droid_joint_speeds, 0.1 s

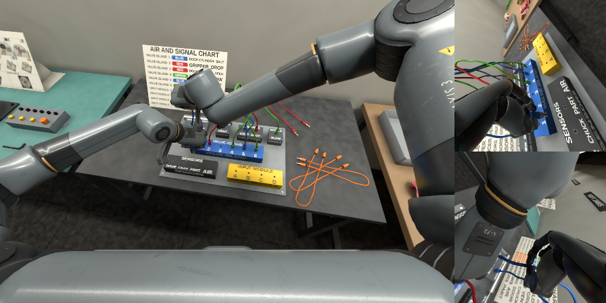R joints 102 32 -111 103 33 -38 51, 586 122 279, 53 -18 -83, 33 94 0, 0, tips 17 36 108, 24 51 109, 6 45 63, -14 42 56. L joints 33 61 -49 105 -114 46 138, 510 128 151, 34 21 -92, -23 96 13, 12, tips 17 -32 123, 25 -60 125, 6 -60 124, -14 -59 121. Torso joints 774. Base. Head 0 57. Camera 120 0 715, 54 0 -84, 0 -100 0

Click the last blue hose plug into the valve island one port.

[0.00, 0.00, 0.00, 0.00, 0.00, 0.00, 0.00, 1.00, 0.000, 0.000, 0.000, 0.000, 0.000, 0.000, 0.000, 0.000, 0.000, 0.000, 0.000, 0.000, 0.00, 0.00, 0.00, 0.00, 0.00, 0.00, 0.00, 0.95, 0.000, 0.000, 0.000, 0.000, 0.000, 0.000, 0.000, 0.000, 0.000, 0.001, 0.015, 0.001, 0.000, 0.000, 0.000, 0.00, 0.00, 0.00]
